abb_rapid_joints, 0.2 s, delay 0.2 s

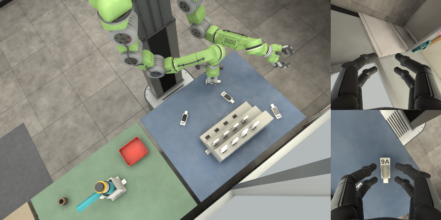R joints -54 -4 23 92 121 146 34, 298 107 47, -1 -1 -100, -78 63 0, 40, tips 19 -28 146, 18 28 146, -18 29 146, -18 -29 147. L joints 18 -20 29 96 124 73 79, 488 464 112, 45 68 -58, -51 73 46, 40, tips 19 28 146, 18 -28 147, -18 -28 147, -18 28 146. Torso joints 749. Base. Camera 743 -357 1257, -35 11 -93, 59 80 -13
T_ROB_R: MoveAbsJ [-54.4,-4.1,23.3,92.2,121.4,146.2,34.5], vmax, fine, tool0;
T_ROB_R: g_MoveTo 40.1;
T_ROB_R: Set_thumb [18.5,-27.9,146.2];
T_ROB_R: Set_index [18.4,28.2,146.2];
T_ROB_R: Set_middle [-18.4,28.6,146.2];
T_ROB_R: Set_ring [-18.4,-28.7,146.9];
T_ROB_L: MoveAbsJ [17.8,-20.1,28.9,95.8,124.3,72.6,79.2], vmax, fine, tool0;
T_ROB_L: g_MoveTo 40.1;
T_ROB_L: Set_thumb [18.7,28.0,146.4];
T_ROB_L: Set_index [18.4,-28.2,146.6];
T_ROB_L: Set_middle [-18.4,-28.2,146.6];
T_ROB_L: Set_ring [-18.4,28.4,146.5];
Set_torso [748.7];
Set_base [0.0,0.0,0.0];

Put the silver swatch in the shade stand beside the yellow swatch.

T_ROB_R: MoveAbsJ [-54.2,-3.9,22.5,92.6,122.6,144.9,35.4], vmax, fine, tool0;
T_ROB_R: g_MoveTo 40.2;
T_ROB_R: Set_thumb [18.5,-27.3,146.1];
T_ROB_R: Set_index [18.4,27.5,146.2];
T_ROB_R: Set_middle [-18.4,28.2,146.2];
T_ROB_R: Set_ring [-18.4,-28.0,146.8];
T_ROB_L: MoveAbsJ [25.4,-17.1,30.4,94.8,134.1,77.2,79.8], vmax, fine, tool0;
T_ROB_L: g_MoveTo 39.9;
T_ROB_L: Set_index [18.4,-28.4,146.5];
T_ROB_L: Set_middle [-18.4,-28.0,146.5];
T_ROB_L: Set_ring [-18.4,28.4,146.4];
Set_base [0.2,-0.1,0.0];
